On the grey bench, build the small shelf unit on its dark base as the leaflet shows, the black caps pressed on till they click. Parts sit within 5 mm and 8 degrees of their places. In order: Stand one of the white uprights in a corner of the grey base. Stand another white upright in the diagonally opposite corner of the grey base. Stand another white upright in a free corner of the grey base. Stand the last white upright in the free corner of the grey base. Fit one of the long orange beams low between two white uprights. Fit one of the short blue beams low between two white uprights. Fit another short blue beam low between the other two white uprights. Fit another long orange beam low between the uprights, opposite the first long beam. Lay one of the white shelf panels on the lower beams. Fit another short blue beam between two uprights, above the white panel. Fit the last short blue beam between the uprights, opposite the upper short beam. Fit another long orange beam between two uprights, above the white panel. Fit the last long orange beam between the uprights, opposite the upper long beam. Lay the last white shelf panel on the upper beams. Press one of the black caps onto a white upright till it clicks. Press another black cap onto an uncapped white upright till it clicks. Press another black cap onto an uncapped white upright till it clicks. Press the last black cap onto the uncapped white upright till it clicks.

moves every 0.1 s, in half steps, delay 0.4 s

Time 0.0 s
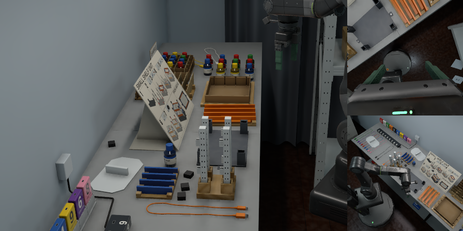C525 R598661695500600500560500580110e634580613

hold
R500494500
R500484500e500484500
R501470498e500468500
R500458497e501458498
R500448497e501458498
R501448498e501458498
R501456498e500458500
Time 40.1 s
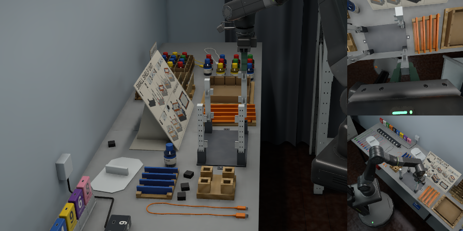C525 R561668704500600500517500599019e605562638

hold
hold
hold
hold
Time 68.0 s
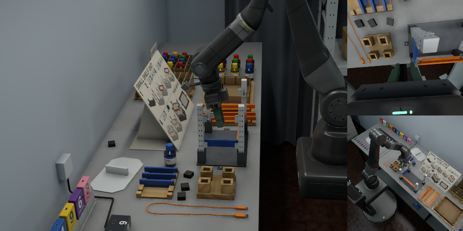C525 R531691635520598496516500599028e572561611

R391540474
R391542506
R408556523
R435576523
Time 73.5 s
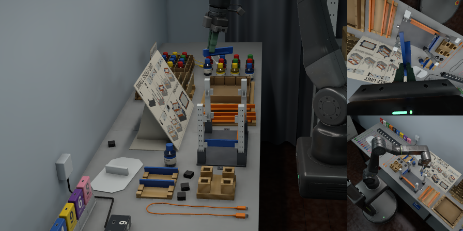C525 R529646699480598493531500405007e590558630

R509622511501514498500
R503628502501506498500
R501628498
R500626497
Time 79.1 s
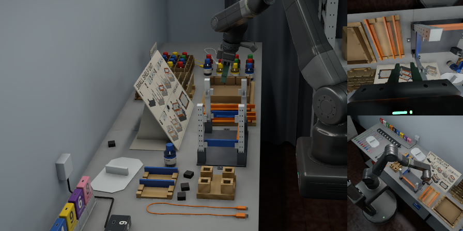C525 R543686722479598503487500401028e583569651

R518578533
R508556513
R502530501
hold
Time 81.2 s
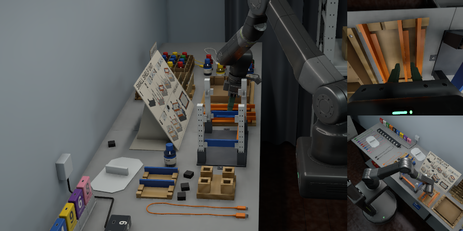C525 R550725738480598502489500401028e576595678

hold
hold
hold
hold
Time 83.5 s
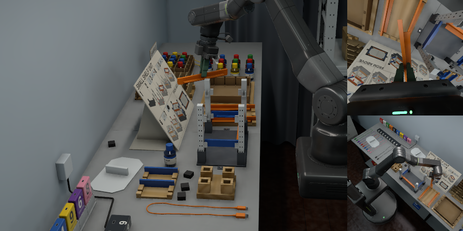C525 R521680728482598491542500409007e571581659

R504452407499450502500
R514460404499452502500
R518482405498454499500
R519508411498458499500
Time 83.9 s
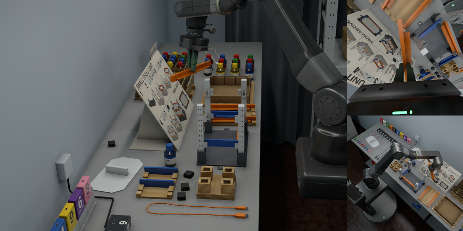C525 R511669714487598485574500432007e568577651

R515548427498466499500
R512580445500474500500
R509606467500484500500
R506616485
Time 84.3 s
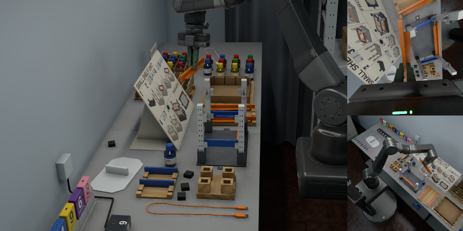C525 R513661694493598481593500463007e572568639

R505620493500498500500
R502612497
R502586497
R504554498
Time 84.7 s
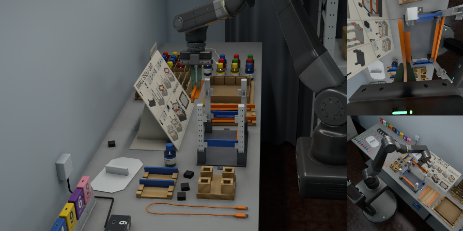C525 R515677681497598480599499483007e569569636

R504524498
hold
hold
hold
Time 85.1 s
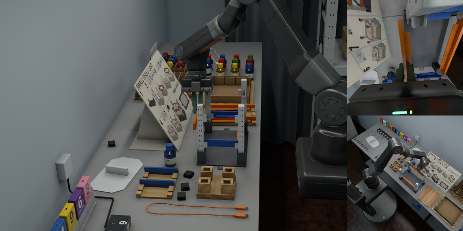C525 R515701681498598479599499484007e560578643

hold
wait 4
R504498501499498502500
R509498501499494504500
R513502499499494504500
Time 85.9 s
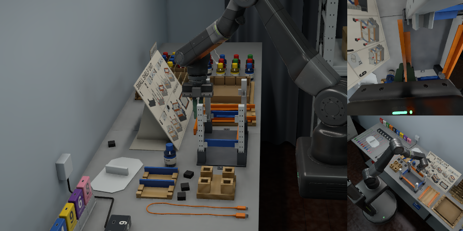C525 R516705681497598479599499484007e558580644

R513504495499494502500
R510502493
R506500492
R510500493500502500500
R516502494500506500500
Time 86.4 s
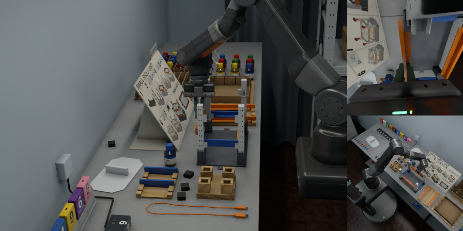C525 R517705681496598479599501487007e559579644

R517504497500506500500
R513508499500506500500
R507516500
R504524498
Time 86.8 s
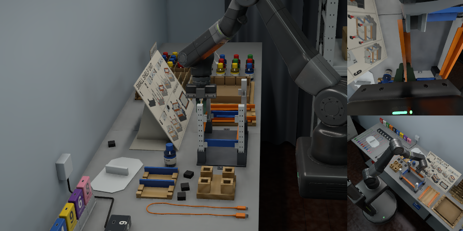C525 R519706680496598478599501488007e560579644

R502524497
R501518498
R501508498
R501502498
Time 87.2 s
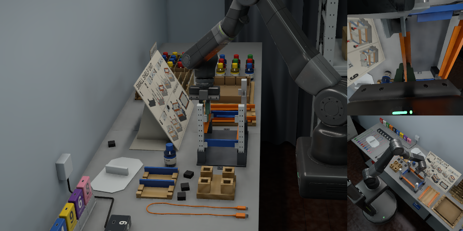C525 R521708680495598478599501484007e560579645

hold
hold
R501498498500500500517
hold
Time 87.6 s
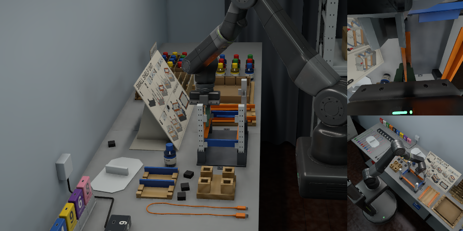C525 R521713680495597478599501484007e558582647

hold
hold
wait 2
R502488497
R502470497
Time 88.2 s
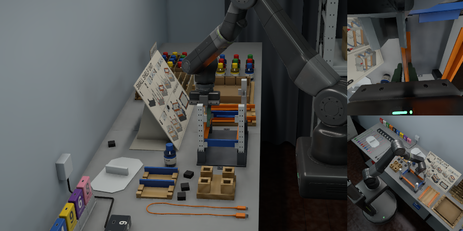C525 R521713680496598479599501484024e558582647

R501458496502498501520
R497454493502494501500
R484464481503486500500
R462482461503476500500
R442496440506470499500
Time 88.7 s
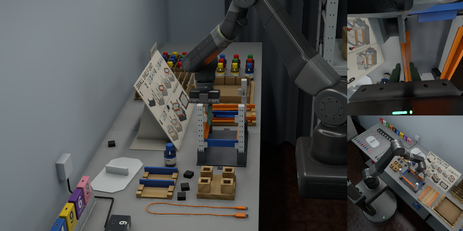C525 R521710680496598478599501484024e559580646

R432500427507464500500
R427500424506462502500
R427500424504462501500
R426500425506460502500
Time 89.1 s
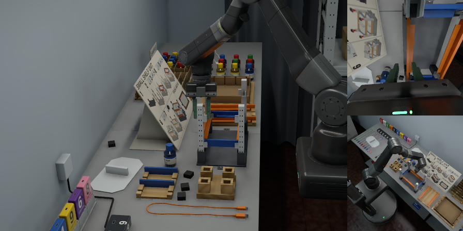C525 R517703676498598480600501495044e560577640

R424502424506460502500
R422500427506462502500
R418500432505460503500
R414500441507460505500
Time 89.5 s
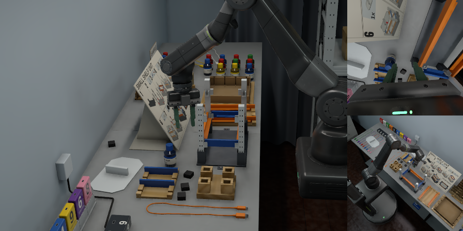C525 R501703660503599484598501522044e551579630

R411502449507460505500
R406500460504458505500
R400500475504458505500
R397506490504460505500
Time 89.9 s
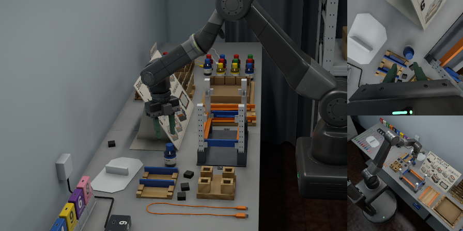C525 R484704645505599490586500550044e543584619

R398514499503460507500
R413530505503460507500
R437550506504462508500
R463560503503470507500
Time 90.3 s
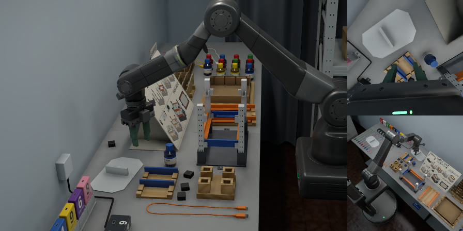C525 R466704636505600495569500572044e533594612

R484552501502482504500
R499532502
R503514500
R503502500499500502500
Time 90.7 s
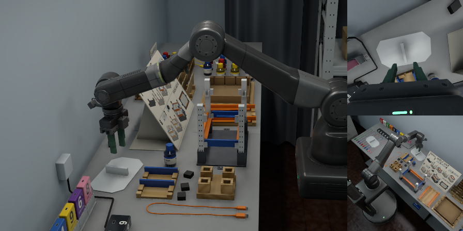C525 R444711636502600499541500591044e522611611

R503498500
hold
hold
hold
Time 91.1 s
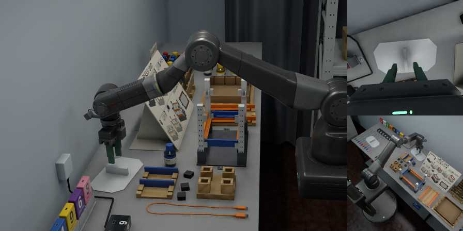C525 R441719637500600500534500594044e520617611

hold
hold
R502498501
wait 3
R503512500
R502528501
R503544502
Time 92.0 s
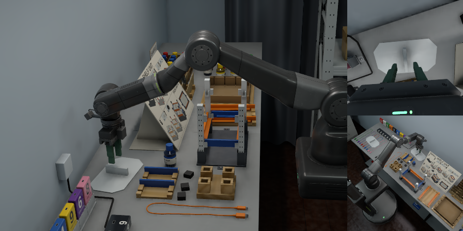C525 R442719637500600500534500594044e520616612

R503550502
R502544501
R502534501501498498460
R503518500501498498460
R503508500500500500460
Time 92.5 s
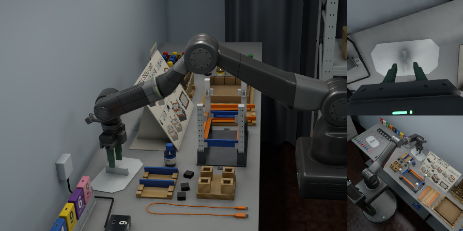C525 R442725637500600500534500594044e518620612

hold
R502498501500500500460
hold
hold
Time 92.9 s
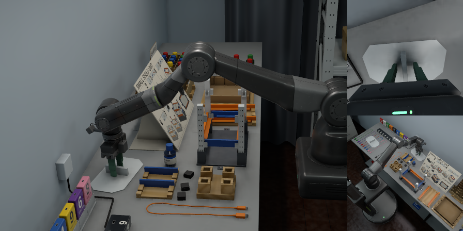C525 R442733637501600500533500594044e517625612

hold
hold
hold
hold
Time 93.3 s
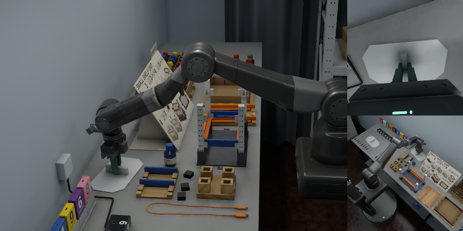C525 R442733637501600500533500594011e516625612

R503476500
R503452500
R501414498
R501388498500498500500
R504370498
R508370499500496500500
R516370499
R527374497500496500500
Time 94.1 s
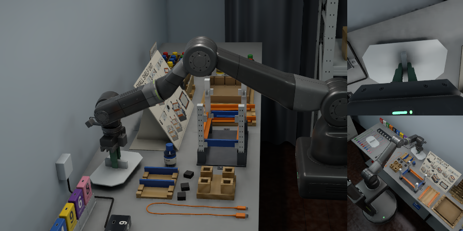C525 R442723637500600500533500594011e519619612

R548386495500496500500
R572402492500496500500
R599430492500496500500
R617458495500496500500
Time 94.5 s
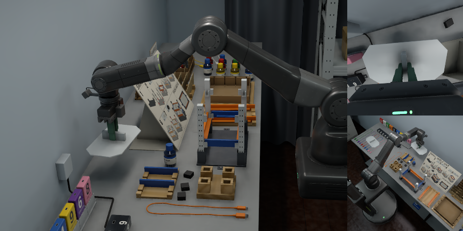C525 R443695637500600500531500595011e526604611

R623474509500496500500
R624480526500496497500
R621480544500496497500
R617480553500496500500
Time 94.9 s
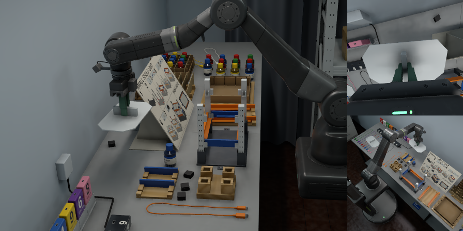C525 R458675635499600500528500596011e541583609

R612480563500496500500
R609480568501496498500
R606480572501496498500
R604482574501496498500
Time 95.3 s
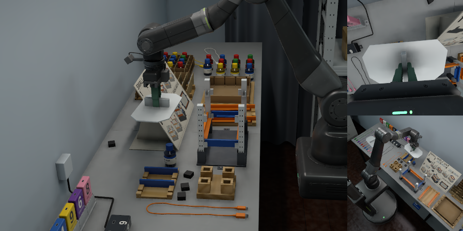C525 R484670640500600500525500597011e560568610

R605486577500496500500
R603494576500496500500
R598510572501496498500
R589530565501494498500
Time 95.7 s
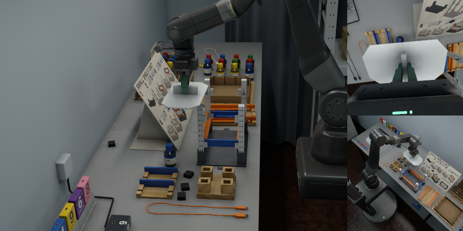C525 R508666655500600500522500598011e577560614

R561558546
R531580525501498498500
R510592510501498498500
R503596502
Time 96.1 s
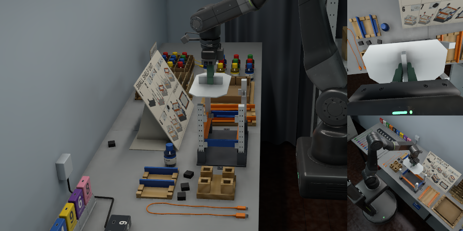C525 R530666671500600500519500598011e588556619

R500596500
R501592498
R501576498
R502554497
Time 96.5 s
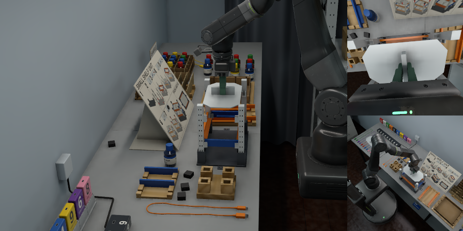C525 R539682677500600500516500599011e583560626

R501524498
R501504498
hold
hold
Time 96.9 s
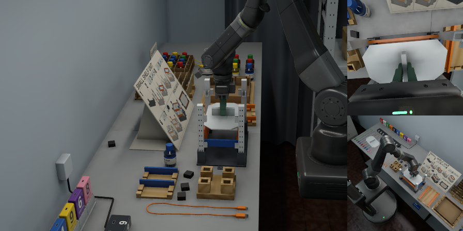C525 R539702678500600500516500599011e571568634

hold
hold
hold
hold
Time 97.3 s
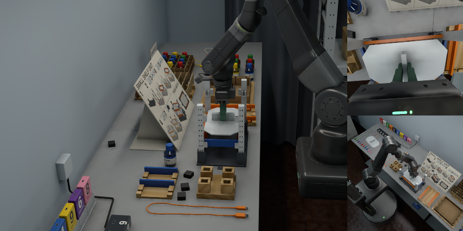C525 R538705678500600500516500599011e569569636

hold
R502504494499500509500
R501510491497500515500
R502510494497500510500
R502510497
R504506501
R508502503
R506506502501500496500
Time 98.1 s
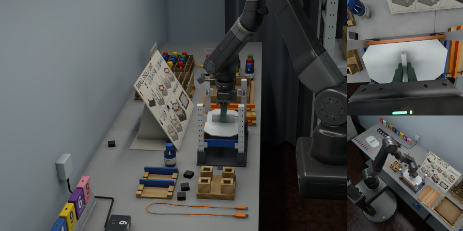C525 R538707677494600499516502599011e569569637

R503512500503500492500
R498514496504500491500
R498512496501500491500
R500508497501500496500
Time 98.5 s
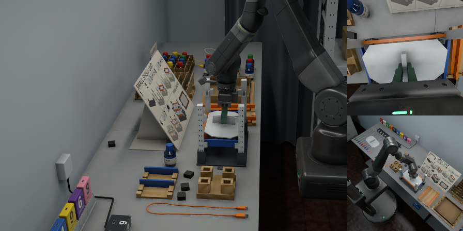C525 R539708677494600499516502599011e569570638

R502508497
hold
hold
hold
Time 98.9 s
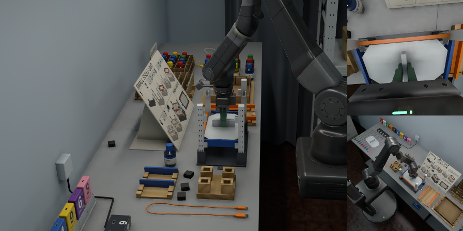C525 R539712677500600500516500599011e565572639

hold
R501502498500500500521
hold
hold
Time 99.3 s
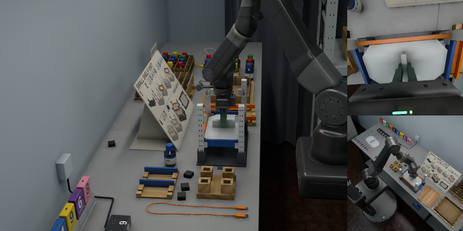C525 R539712677500600500516500599011e564573639

hold
hold
hold
hold
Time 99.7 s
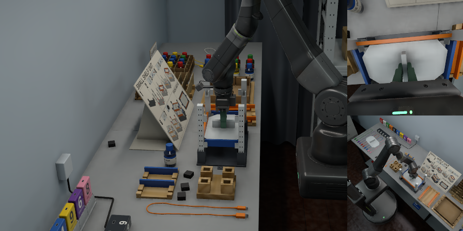C525 R539712677500600500516500599011e564573639

R501484498
R501464498
R501432498
R500402497501500498496
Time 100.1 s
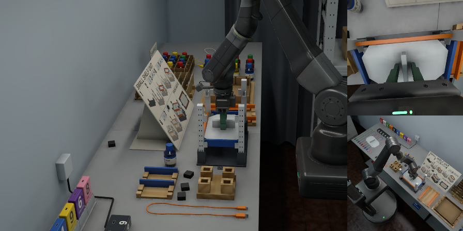C525 R539713677500600500516500599032e564573639

R491386496500500497500
R478388497498500496500
R457414499498500496500
R437450499501500496500
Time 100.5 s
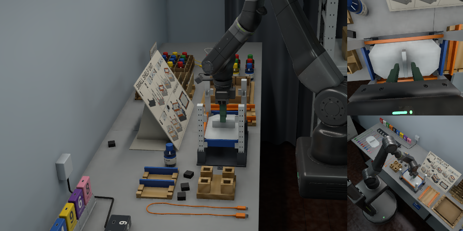C525 R539702677500600500516500599032e569569636

R417490493501500496500
R401522481498500496500
R399538460498500496500
R406544438500500497500
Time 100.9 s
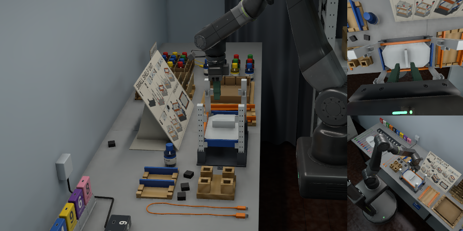C525 R532681677503600500516500599028e578561627

R419542421500500497500
R428542412500500497500
R433542408500500497500
R437544406500500497500
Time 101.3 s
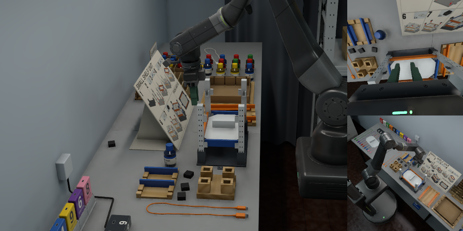C525 R511686671507600499516500599028e565568627

R441550404500500497500
R444558409500500497500
R453570425500500497500
R466582444497500498500
